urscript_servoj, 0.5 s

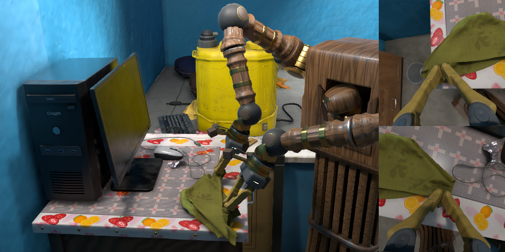R joints 128 14 23 123 -107 -46 147, 434 -235 50, 32 -30 -90, -68 -73 0, 1. L joints 94 11 68 88 64 46 -123, 556 -56 60, 46 -32 -83, -58 -82 0, 1. Torso joints 323. Camera 1169 595 645, -56 -74 -37, -79 61 -4
servoj([2.2327, 0.2390, 0.3978, 2.1497, -1.8732, -0.8004, 2.5587]) # right
rq_move(252) # right
servoj([1.6388, 0.1934, 1.1953, 1.5276, 1.1146, 0.8029, -2.1508]) # left
rq_move(251) # left
set_torso([0.323])

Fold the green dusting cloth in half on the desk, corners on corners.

rq_move(255) # right
rq_move(255) # left
